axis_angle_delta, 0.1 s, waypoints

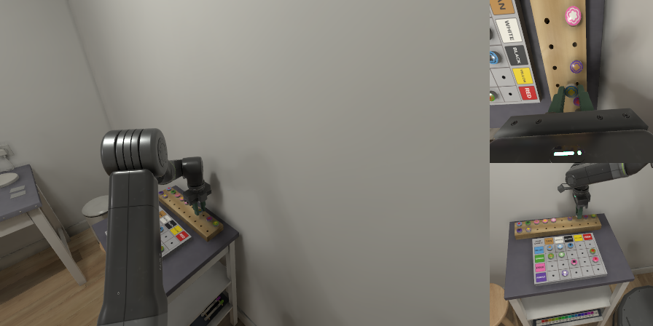R 485 -436 71, 0 0 -100, 1 -100 0, 25. Camera -108 -71 685, 58 -65 -49, -75 -67 0

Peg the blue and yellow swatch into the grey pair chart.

position: 0.4 2.3 0.7; rotation: -0.21 -0.05 -0.98 0.5; gripper: 0.0
